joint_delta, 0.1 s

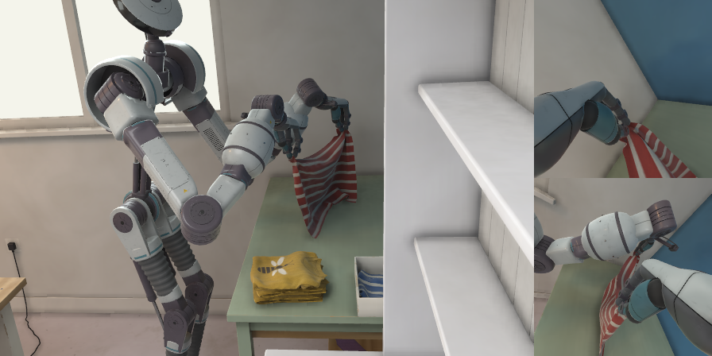R joints 53 27 -48 129 57 -79 4, 472 97 1085, 6 14 -99, 31 94 15, 0, tips 19 53 151, 31 63 154, 5 64 153. L joints 31 12 3 122 -37 -106 37, 611 447 1083, 13 28 -95, -41 -86 -31, 0, tips 22 -51 152, 32 -68 154, 5 -64 152. Torso joints 550. Base. Camera 907 -1690 1685, -26 90 -35, 96 26 -7

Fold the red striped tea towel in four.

R510488510518459475570500t506524489i498483492m501494497 L540501487474521517484500t503474489i498518492m501505498 B500500500
